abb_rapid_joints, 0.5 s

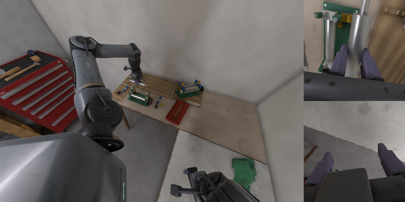R joints 135 0 -119 122 -43 25 -149, 319 23 243, 0 0 -100, 0 -100 0, 94. L joints 59 116 -85 87 -65 14 32, 149 751 154, 2 3 -100, 55 84 4, 29. Torso joints 644. Base. Head 82 52. Camera 171 74 754, 9 61 -79, 99 -14 0
T_ROB_R: MoveAbsJ [134.6,-0.3,-118.9,121.7,-43.1,24.5,-149.4], vmax, fine, tool0;
T_ROB_R: g_MoveTo 94.0;
T_ROB_L: MoveAbsJ [58.5,116.1,-84.5,87.3,-65.3,13.5,32.1], vmax, fine, tool0;
T_ROB_L: g_MoveTo 29.4;
Set_torso [644.4];
Set_base [0.0,0.0,0.0];
Set_head [81.7,52.2];

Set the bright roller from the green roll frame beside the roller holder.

T_ROB_R: MoveAbsJ [134.5,-0.4,-118.9,121.6,-43.1,24.5,-149.4], vmax, fine, tool0;
T_ROB_L: MoveAbsJ [54.9,110.8,-89.7,62.9,-55.7,22.6,18.8], vmax, fine, tool0;
T_ROB_L: g_MoveTo 0.3;
Set_head [81.6,52.2];
